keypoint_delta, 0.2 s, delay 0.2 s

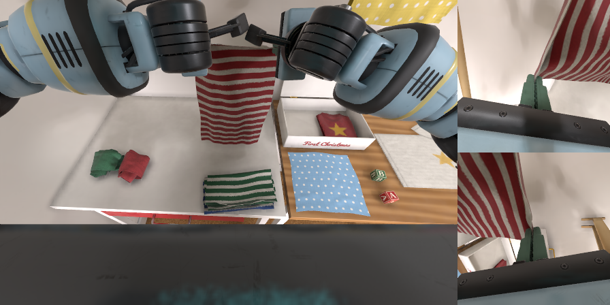R 117 200 445, -6 41 91, -3 -91 41, 2. L -74 185 436, -7 40 91, 3 92 -40, 2. Base. Head 0 55. Camera 736, 0 82 57, 100 0 0

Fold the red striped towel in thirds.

R502501500499497501499505497 L502500500500498501500506498 B500500500 E500499
